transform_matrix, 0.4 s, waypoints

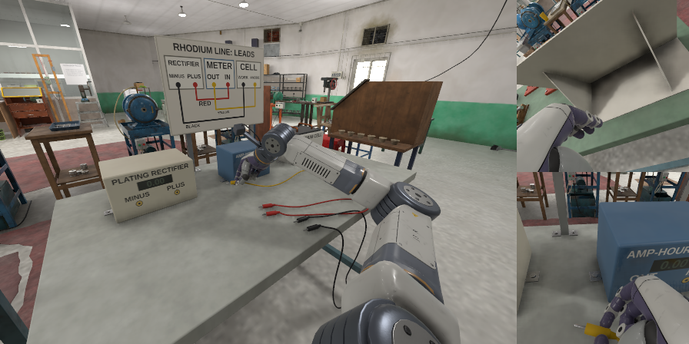R 505 -529 32, 32 40 -86, 69 -72 -7, 1, tips 18 35 106, 18 57 108, 7 43 66, -10 41 59, -21 40 53. L 378 393 177, 0 0 -100, -100 0 0, 96, tips 15 12 123, 21 -106 124, 4 -106 125, -13 -107 122, -28 -104 102. Head -55 23. Camera 103 -76 335, 52 -76 -39, -82 -57 0
right matrix: 0.645 0.695 0.318 0.505 0.576 -0.716 0.395 -0.529 0.502 -0.072 -0.862 0.032; gripper: 0.001; thumb: 0.018 0.035 0.106; index: 0.018 0.057 0.108; middle: 0.007 0.043 0.066; ring: -0.010 0.041 0.059; little: -0.021 0.040 0.053
left matrix: 0.000 -1.000 0.000 0.378 -1.000 0.000 0.000 0.393 0.000 0.000 -1.000 0.177; gripper: 0.096; thumb: 0.015 0.012 0.123; index: 0.021 -0.106 0.124; middle: 0.004 -0.106 0.125; ring: -0.013 -0.107 0.122; little: -0.028 -0.104 0.102
head: -0.964 0.405

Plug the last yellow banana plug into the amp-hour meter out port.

right matrix: 0.854 0.277 0.441 0.474 0.136 -0.936 0.326 -0.564 0.503 -0.218 -0.837 0.073; gripper: 0.000; thumb: 0.018 0.041 0.104; index: 0.019 0.051 0.105; middle: 0.007 0.044 0.064; ring: -0.010 0.042 0.057; little: -0.021 0.041 0.052
left matrix: 0.000 -1.000 0.000 0.378 -1.000 0.000 0.000 0.393 0.000 0.000 -1.000 0.176
